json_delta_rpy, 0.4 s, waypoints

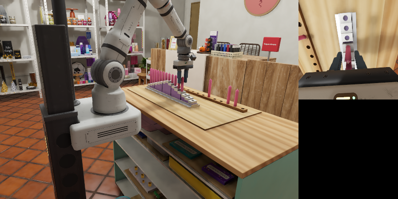R 541 85 138, 0 0 -100, -100 1 0, 34. Base. Camera -245 -820 409, 50 81 -31, 85 -52 1

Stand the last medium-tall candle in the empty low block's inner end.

{"arm": {"position": {"x": 11.0, "y": -15.0, "z": 76.0}, "rotation": {"roll": 0.0, "pitch": 0.1, "yaw": -0.1}}}
